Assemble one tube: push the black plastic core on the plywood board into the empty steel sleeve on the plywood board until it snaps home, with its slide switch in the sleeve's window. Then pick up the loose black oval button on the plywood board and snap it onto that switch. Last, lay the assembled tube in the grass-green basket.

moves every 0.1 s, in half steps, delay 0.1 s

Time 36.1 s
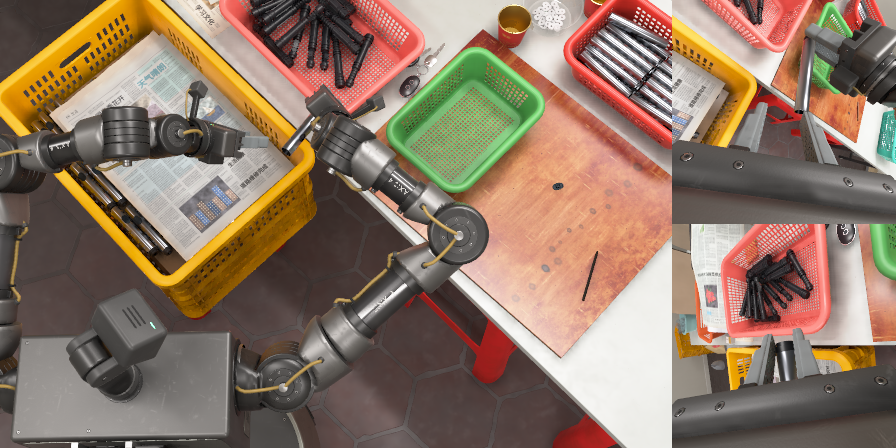C570 R492915464491568572564559452021e546879375 L453904437563572530575454454040e352870412

R605496463499480479500
R608508462497480478500e546530424 L500500500
R605522463497478478500e541532425
R605528463499478479500
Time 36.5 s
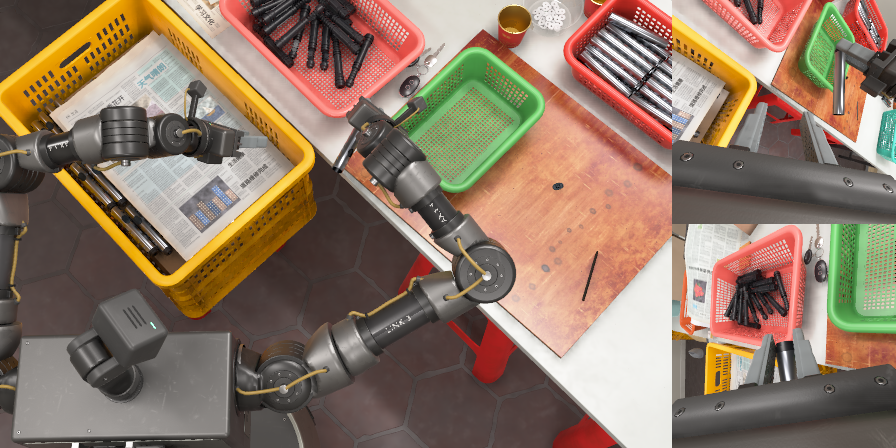C570 R513915456491570571579548462021e556885360 L453904437563572530575454454040e352870412

R605532463499480479500
R605532463499480479500
R605532463497478478500
R605532463497478478500
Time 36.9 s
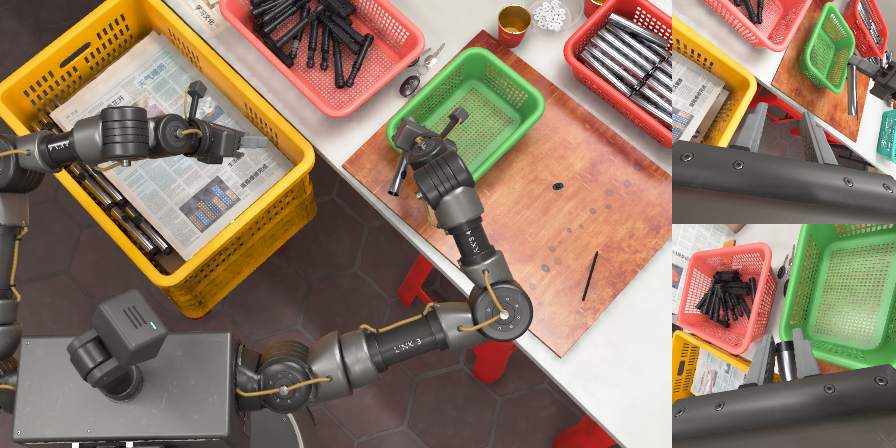C570 R535922449491572569590536475021e561894347 L454904437563572530575454454040e352870412

R606532461497480478500
R606534461499480479500
R605540463499480479500
R598546465499480479500
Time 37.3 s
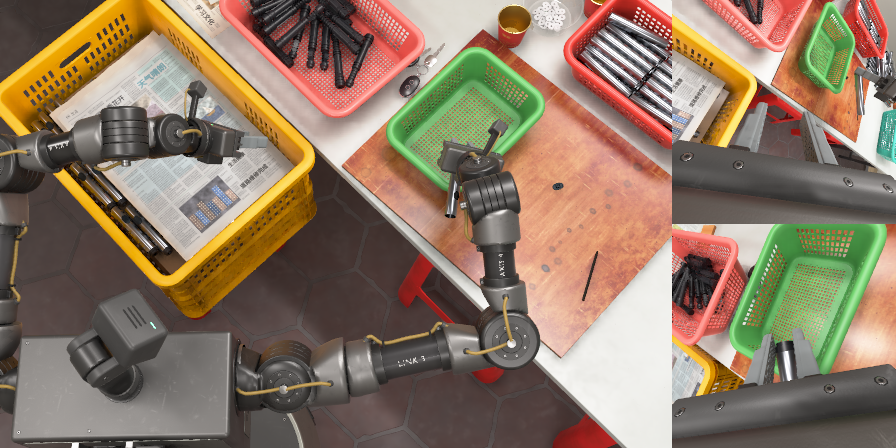C570 R556929441492574567597521488021e564900338 L453904437563572530575454454040e352870412

R591556467498482480500
R587566469499482482500
R583574471498484483500
R574576474499486484500
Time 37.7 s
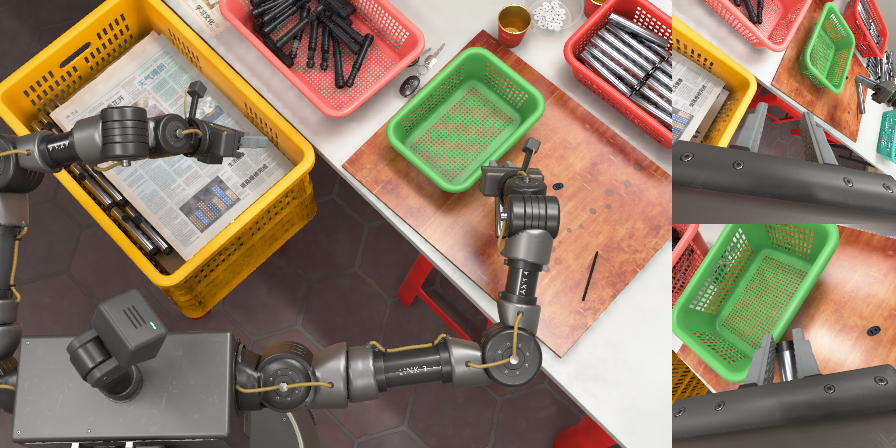C570 R575941435493576565600509501021e564904333 L453904437563572530575454454040e352870412

R557574479500488487500
R541570484500492490500
R522562492499496494500
R508554496
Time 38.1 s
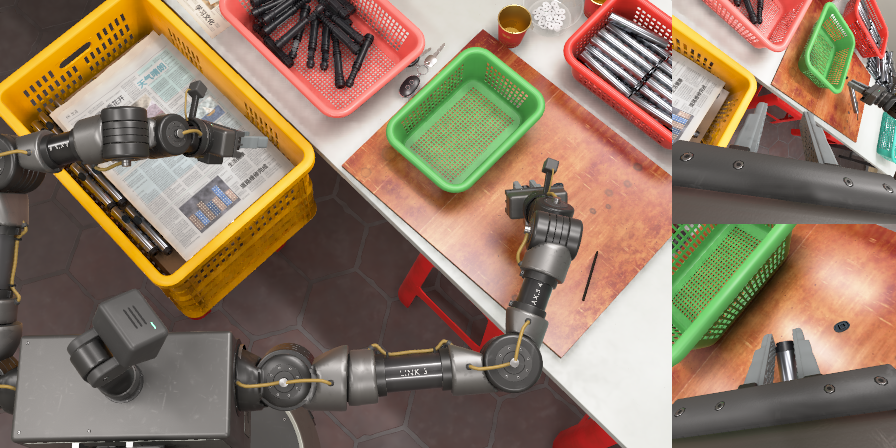C570 R586956431494577564600501509021e564906330 L454904437563572530575454454040e352870412

R500540497
R498526499
R498514499
R499506502
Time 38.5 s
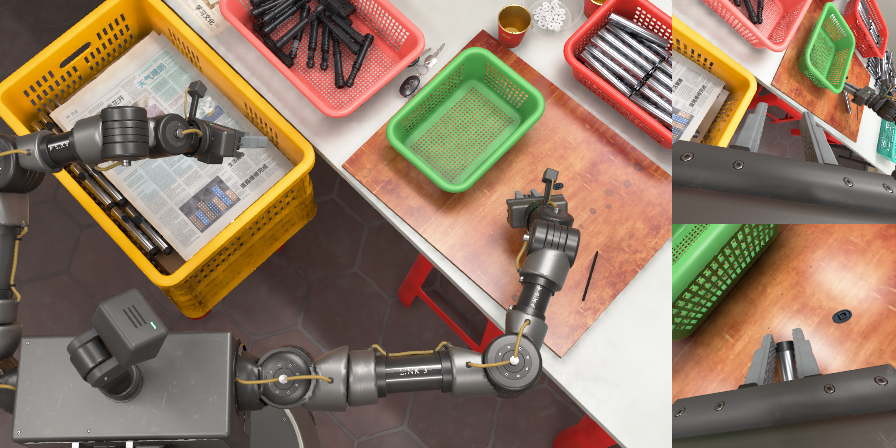C570 R586964431494577564600500509021e564906330 L454904437563572530575454454040e352870412

hold
R500502500
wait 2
R500502500500500500514
hold
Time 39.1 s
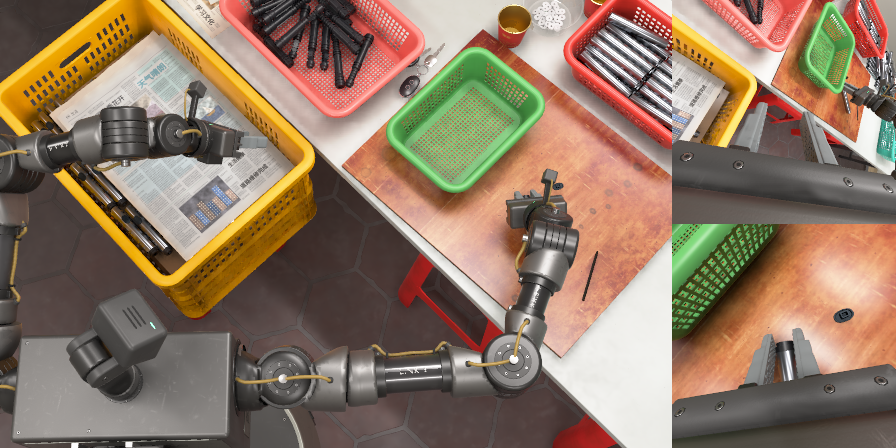C570 R586964431494577564600500509021e564906330 L453904437563572530575454454040e352870412

hold
hold
R498494499
R500488497
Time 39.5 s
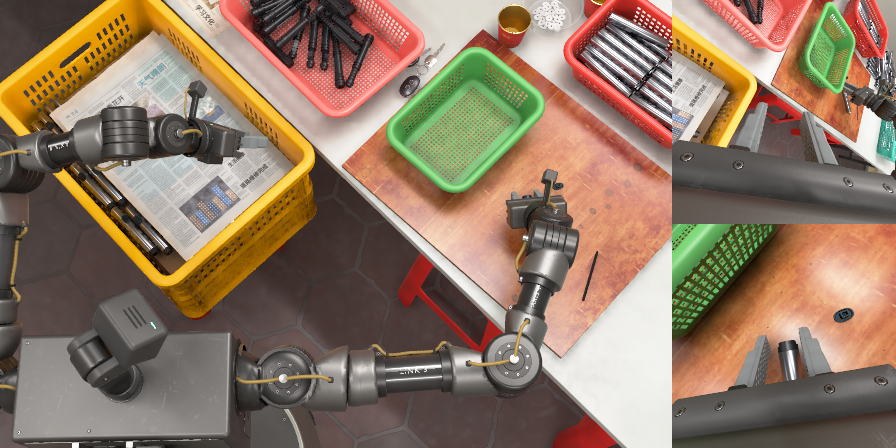C570 R586964431494577564600500509035e564906330 L454904437563572530575454454040e352870412

R501478496500498500500
R505468494
R514460495504496501494
R530458498509492502500
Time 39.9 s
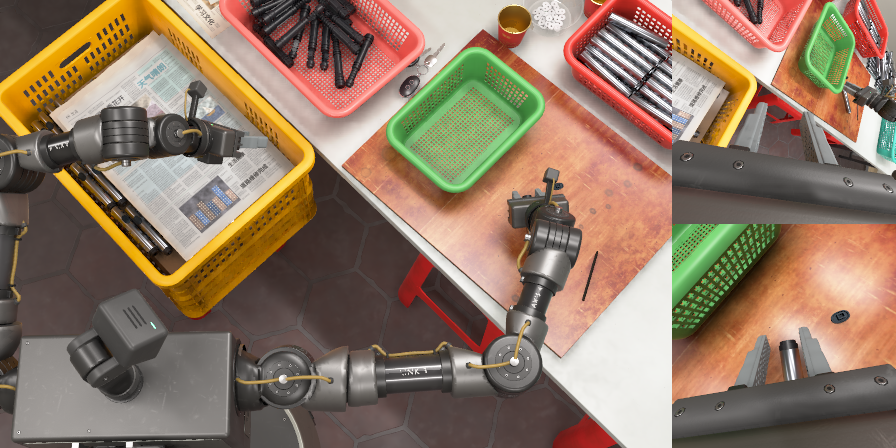C570 R587959430493577564600500510035e564906330 L454904437563572530575454454040e352870412

R547464501513486503500
R563476506516482502500
R568488510516480502500
R560496511515482504500
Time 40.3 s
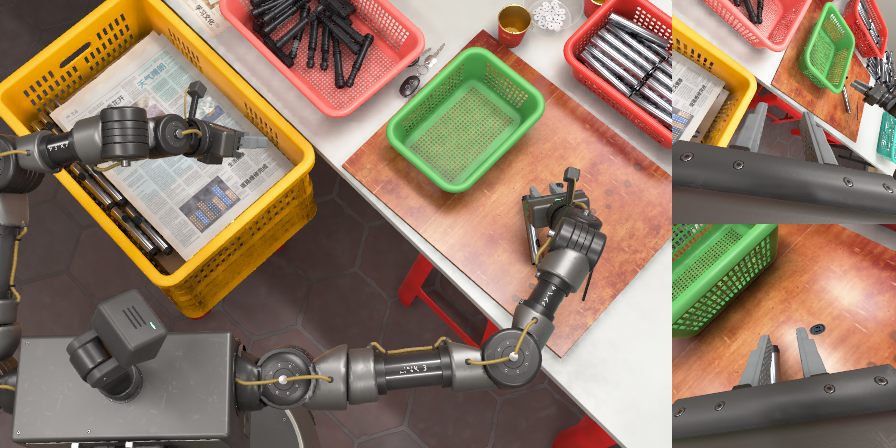C570 R597953431485570570598501520029e564904339 L453904437563572530575454454040e352870412

R544500509512488501500
R528500507508494499500
R514500501
hold
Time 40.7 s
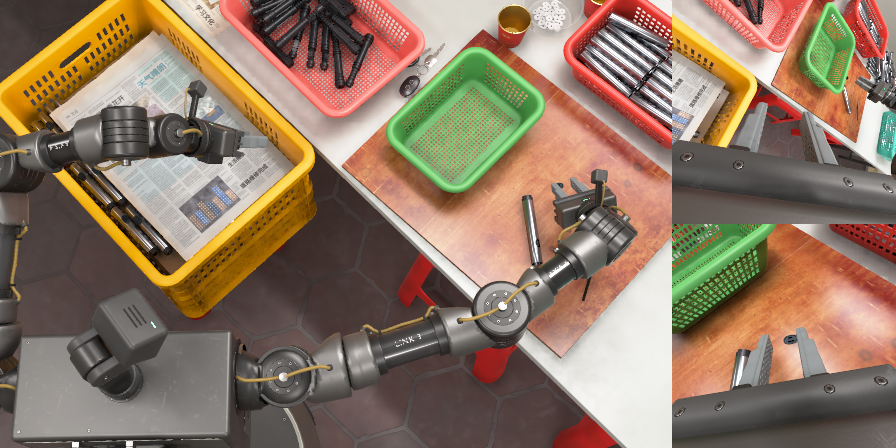C570 R605953432478564573596500528029e561902353 L453904437563572530575454454040e352870412

R501500498500500500500
hold
hold
R499504504
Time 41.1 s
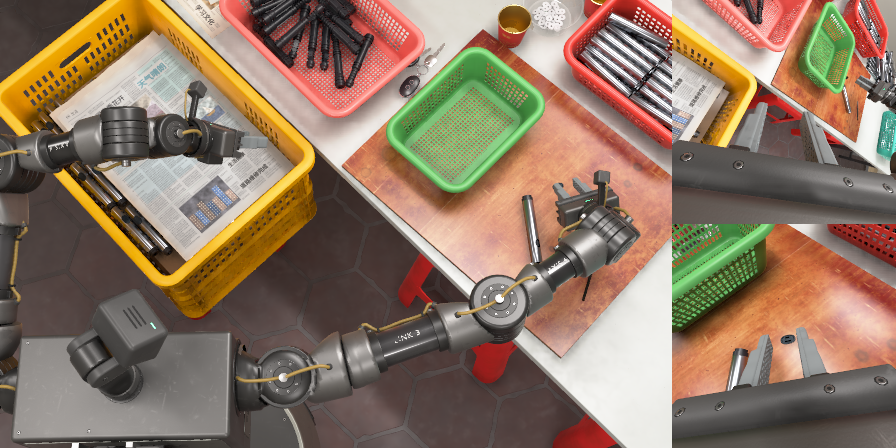C570 R605953432478564574596500528029e560902354 L454904437563572530575454454040e352870412

R498510509
R496520515
R494528518
R494532518
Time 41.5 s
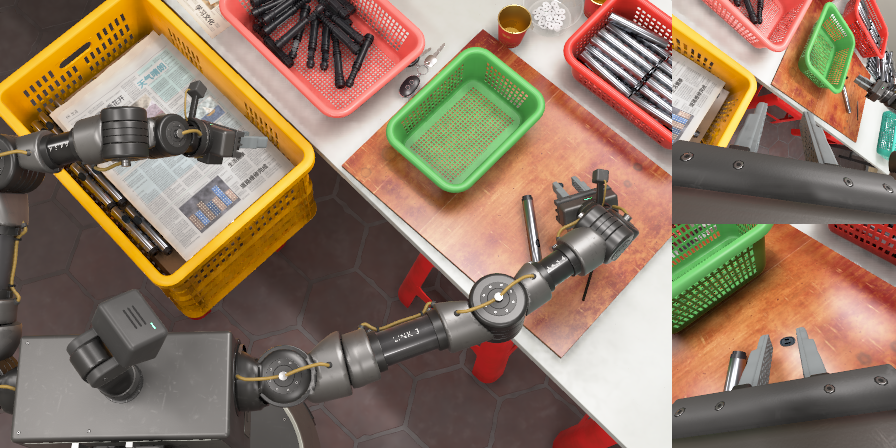C570 R605956434478564574596500528029e560904355 L453904437563572530575454454040e352870412

R495530516
R496524512
R498516509500500500482
R499510504
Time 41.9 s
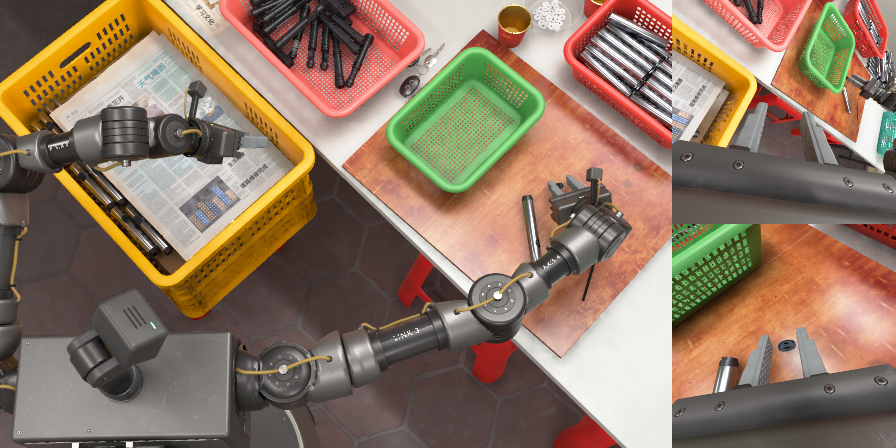C570 R604962437478564573596500528029e560907356 L454904437563572530575454454040e352870412

hold
R499502502
hold
hold
hold
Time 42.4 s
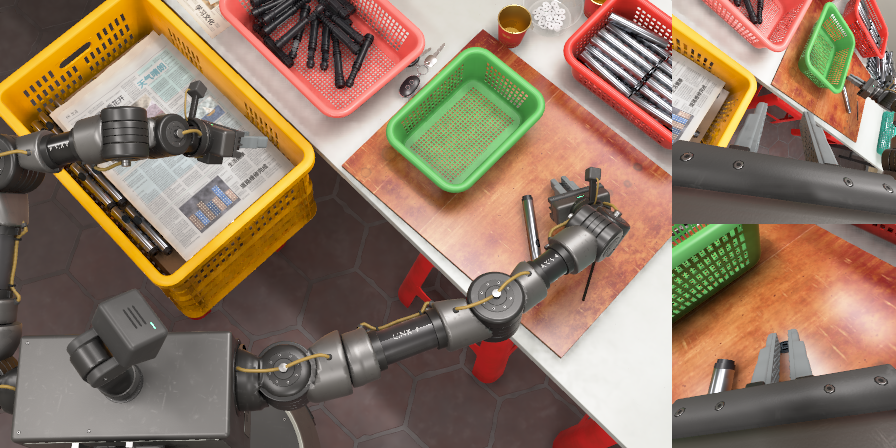C570 R604963438478564573596500528011e560907356 L454904437563572530575454454040e352870412

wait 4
R498500499
hold
R498502499
R500502500
R500502500
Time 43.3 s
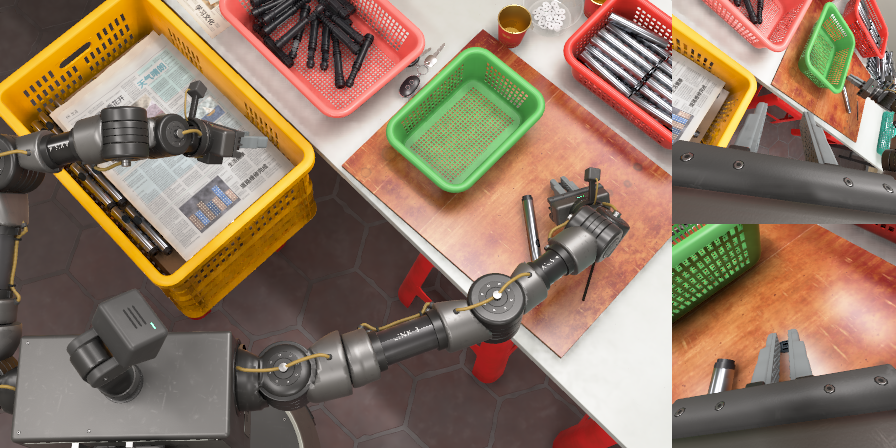C570 R604963438478564573596500528011e560907356 L454904437563572530575454454040e352870412

R500502500
hold
R500500500
hold
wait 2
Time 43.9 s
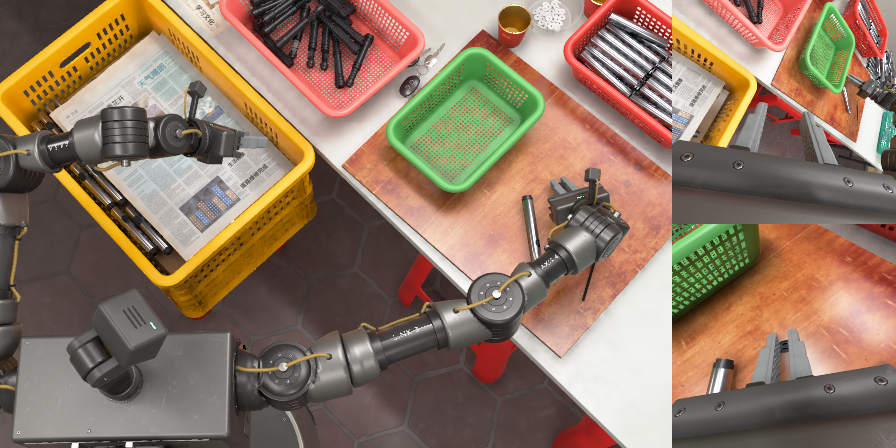C570 R604963438478564573596500528011e560908356 L453904437563572530575454454040e352870412

hold
hold
R498500499500500500496
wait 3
R500500500500500500497
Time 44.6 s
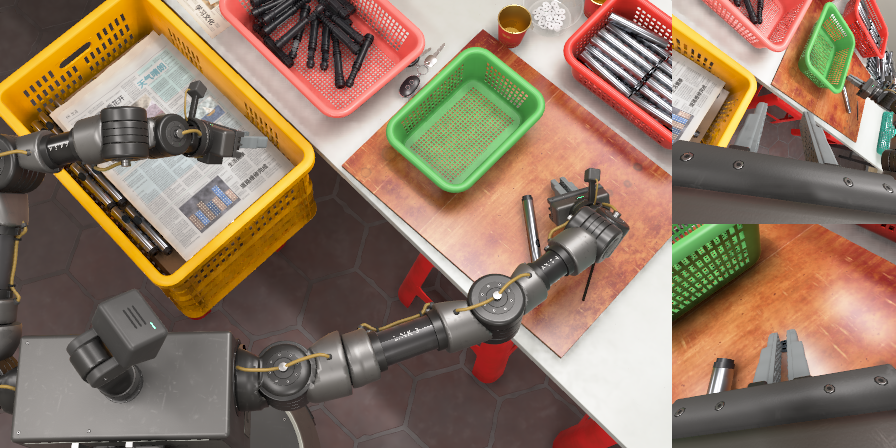C570 R604963438478564574596500528008e560908355 L453904437563572530575454454040e352870412

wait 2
R499494502 L500502500496498499490
R499486502 L502502501492496497500
R496474502499500502500 L502506501485490496500
R492464501498500503500 L502508504478486493500
R479454504494502511500 L503510502472482491500
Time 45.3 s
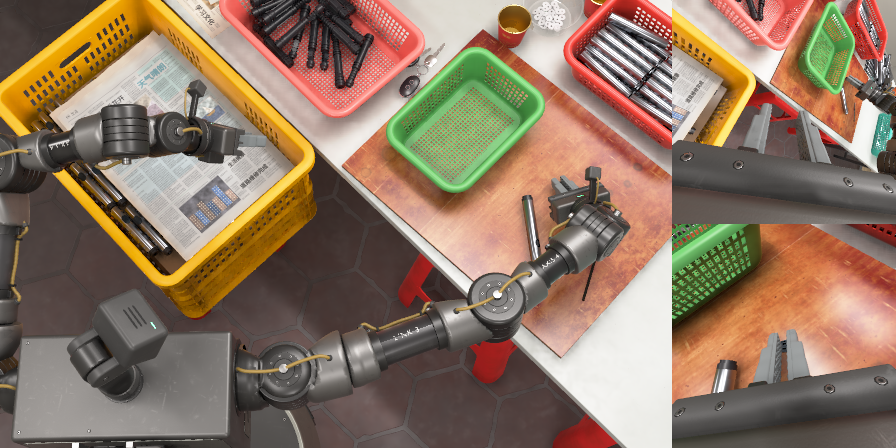C570 R603960438478564573596501528008e560905357 L454905437563573527576449461030e352872412

R469452507494504518500 L505512504470482489500
R453450512490506525500 L505512504467480490500
R443452511485508532500 L504512505467480490500
R438452515483508535500 L505510504467480490500
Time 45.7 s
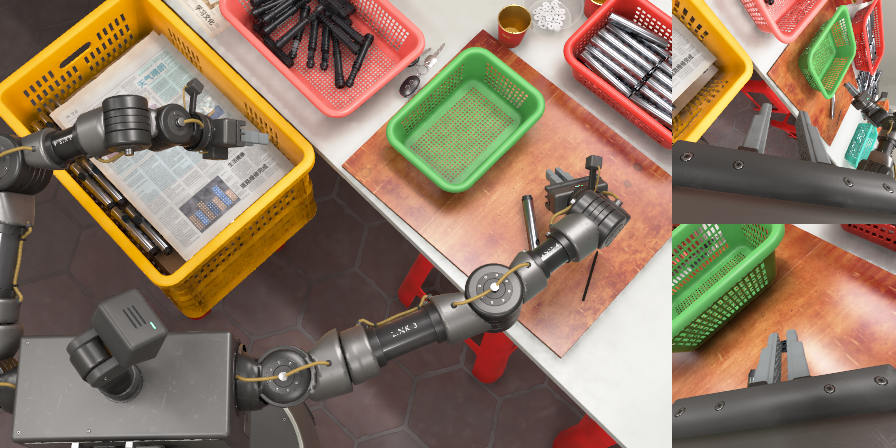C570 R596951440472565571596515525008e558899360 L455907438565573520576437483030e353876414

R436452514485508536500e490470520 L505512504469480488500
R435452515485508536500e494470501 L505512504466480489500
R435452512485508536500e502474491 L506510502466480489500
R429454513486508535500e504482478 L506508502467480490500
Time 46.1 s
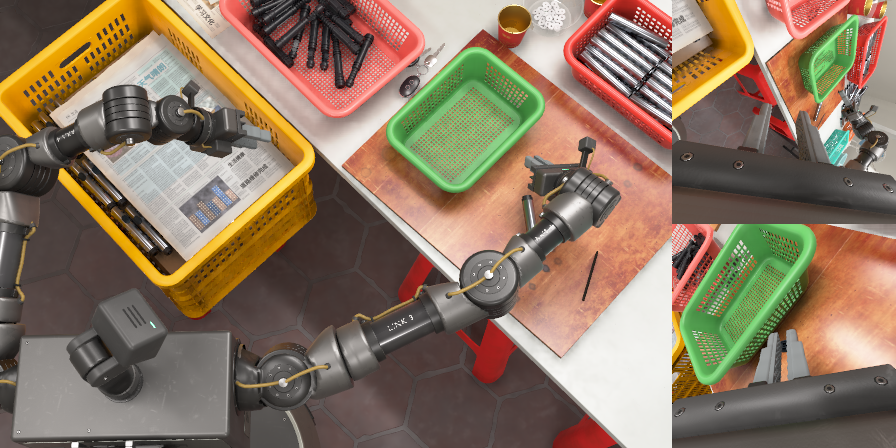C570 R584941442460564565590540516008e557893362 L456909439568572512571431509030e354882415

R422462513485508532500e512498469 L506512505467480490500
R410472511488506529500e521518448 L506510505469480488500
R401478509490506525500 L508510503469480488500
R394482506492506524500 L505510504467480490500
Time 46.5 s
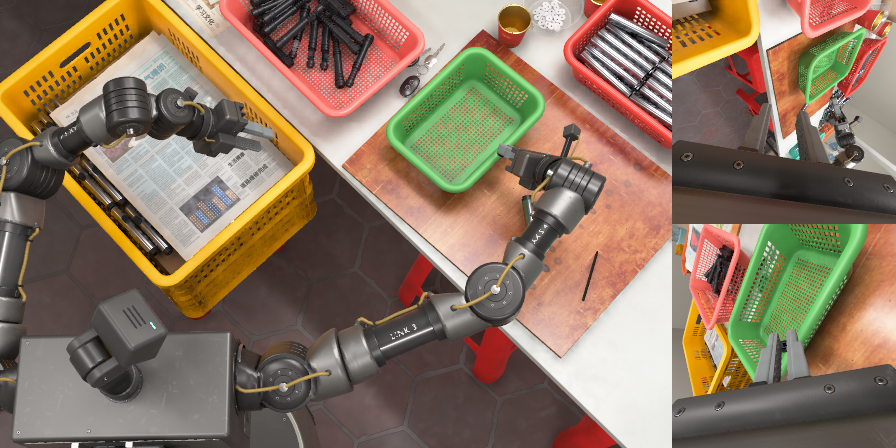C570 R567934445450561562580560506008e560895352 L457912440572569506563430535030e354888417

R388484507491504521500 L505510504467480490500
R384486506491504521500 L504510505467480490500
R383488507493504522500 L505510506467480490500
R383488507493504522500 L506510505467480490500
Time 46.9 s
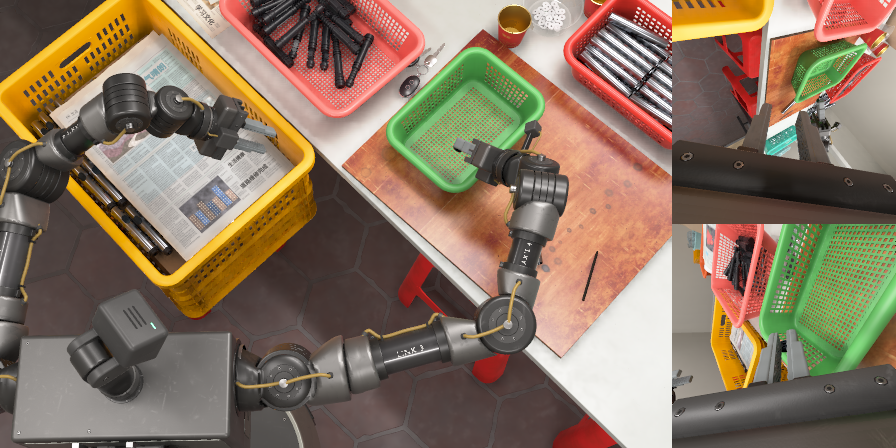C570 R545931446444557560570571499008e563900344 L458914441577564502552437558030e354894417

R383490507493504522500 L508510503469478488500
R383490507492504519500 L505510506469478488500
R384490509492506519500 L504510508466480489500
R381488509493506522500 L505508506466480489500
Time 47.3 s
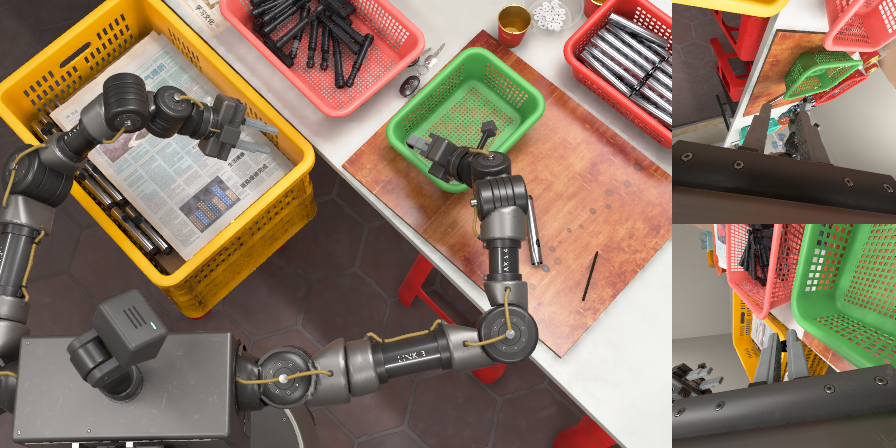C570 R522929448438552558560580492008e563902343 L460916442581558500537449578030e354902418

R383488507493504522500 L506508505467480490500
R384488509493504522500 L506510505467480490500
R384490509491504521500 L507510508469480488500
R395490507492504519500e491492534 L505510506469480488500
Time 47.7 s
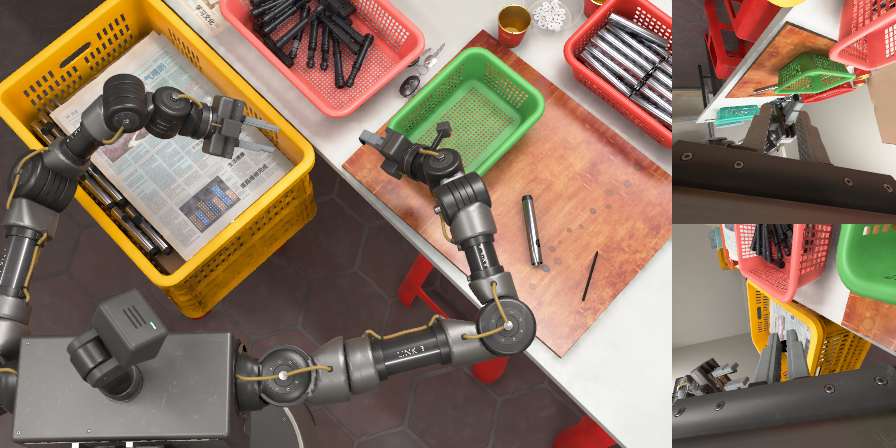C570 R499927449433546558547587485008e562902348 L461918443585552498522467592030e354910418

R408490507494504518500 L505510506467480490500
R434492504496502512500 L505508506466480489500
R459498501497502508500 L507508508466480489500
R482498501 L507510508467480490500
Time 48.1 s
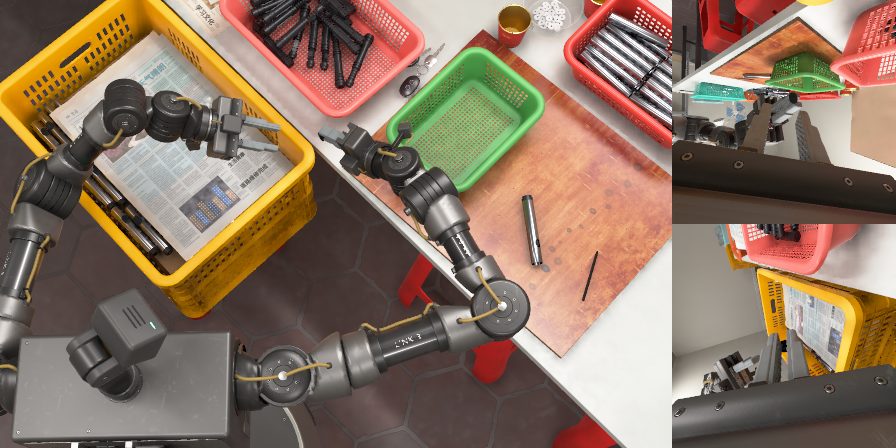C570 R482926450430542558538591480008e560901354 L462920444589545500506488599030e354918417

R493498499 L505510506467480490500
L505508506469480488500
L507510508469480488500
L515512507473482492500
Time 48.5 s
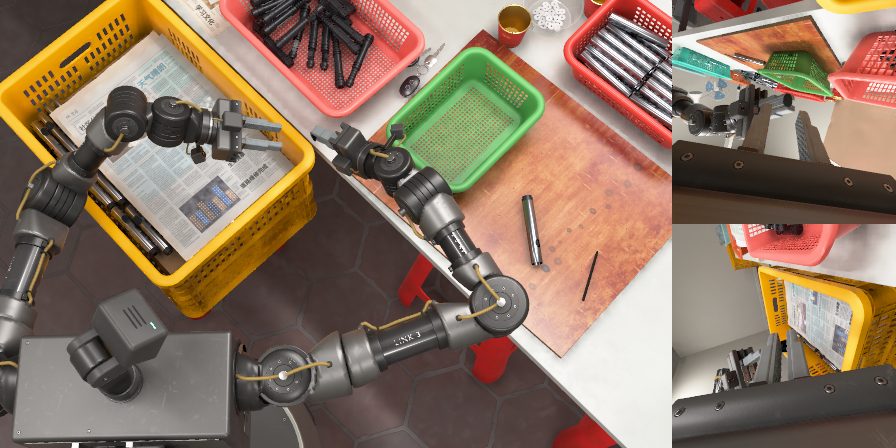C570 R480925450430541558536591480008e560901355 L464921446592538503492511599030e355926416

L524514506479486494500
L534514506486492495500
L535516504492496497500
L529510502
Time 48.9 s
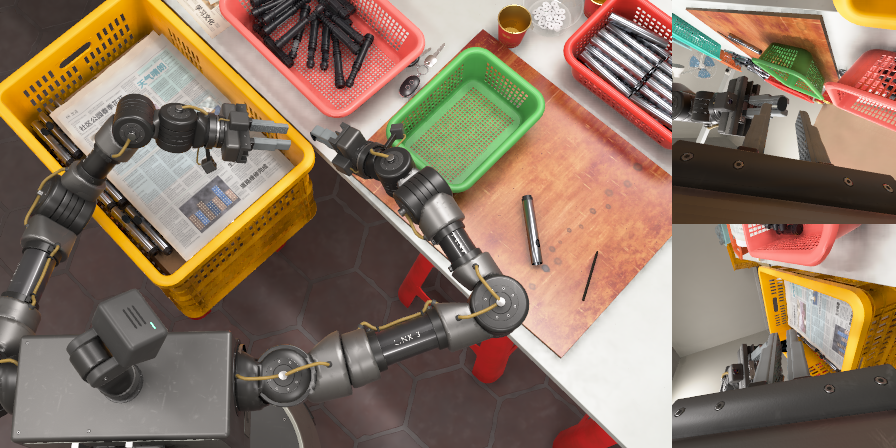C570 R480925450430541558536591480008e560901355 L469924447594535506485525596030e359929414

L520506500500498500500
L510502500
hold
L500500500
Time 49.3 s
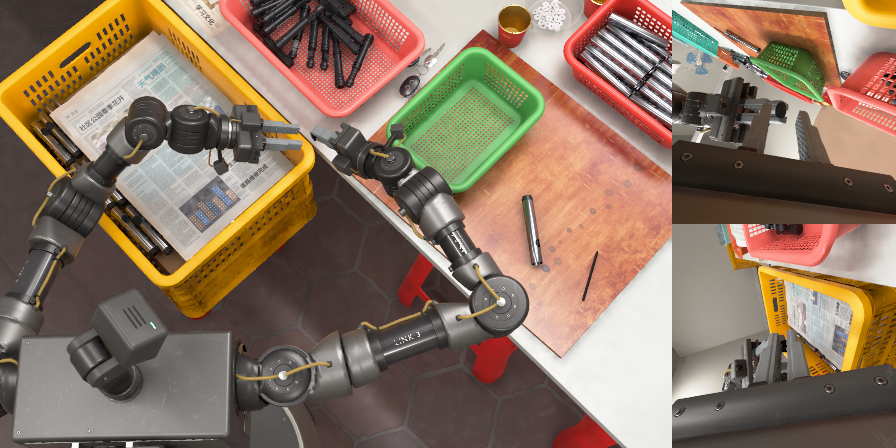C570 R480926450430541558536591480008e560901355 L472926448594535506484525595030e361929414

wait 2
L503500500500500500491
L506502499
L511504499
L516504499500502500500
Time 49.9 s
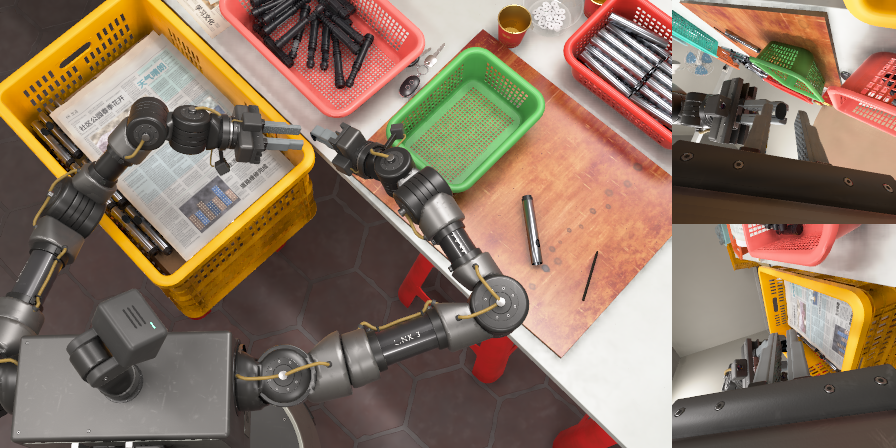C570 R480926450430541558536591480008e560901355 L473926448594535506484525596021e362929413

L518506499
L518506499
L516506499
L512502501
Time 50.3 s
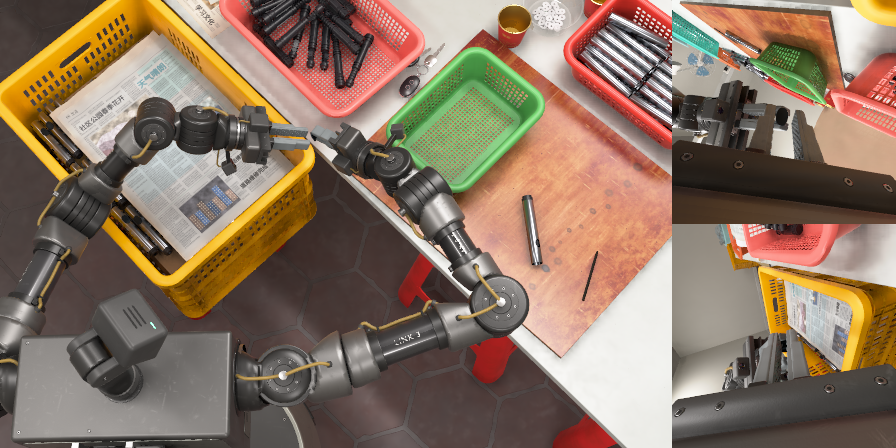C570 R481926450430541558536591480008e560901355 L477927447594535505485525596021e366928413

L507502501
hold
hold
L500500500
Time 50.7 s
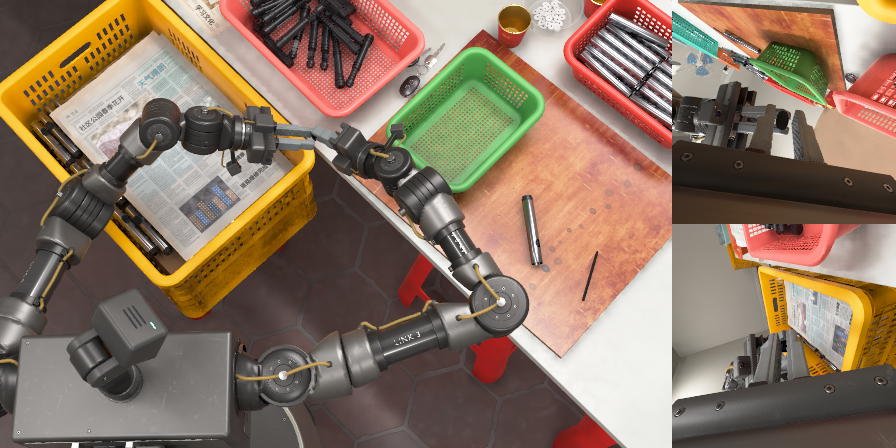C570 R480926450430541558536591480008e560901355 L478928448594535506485525596021e366928413

L500500500500500500491
hold
hold
L500500500500500500496
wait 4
